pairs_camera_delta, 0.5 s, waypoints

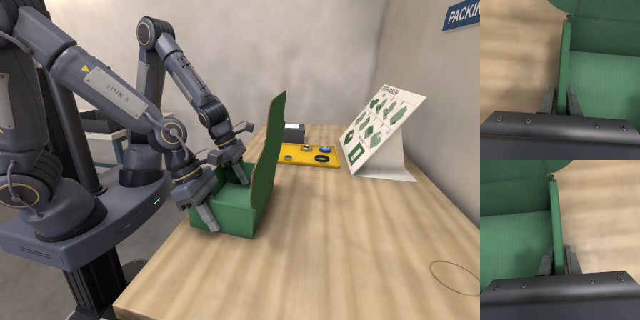R -55 144 529, 44 87 22, -32 38 -87, 19. L 18 60 727, 44 87 21, -32 37 -87, 19. Base. Camera 359, -2 -92 -38

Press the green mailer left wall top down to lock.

R: position x=+4 y=+15 z=+3 rotation rx=-0.6 ry=+0.6 rz=-0.6 grip=-5 | L: position x=+4 y=+13 z=+5 rotation rx=-0.2 ry=+0.3 rz=-0.4 grip=-5 | base forward=+0 left=+0 turn_left=+0.0
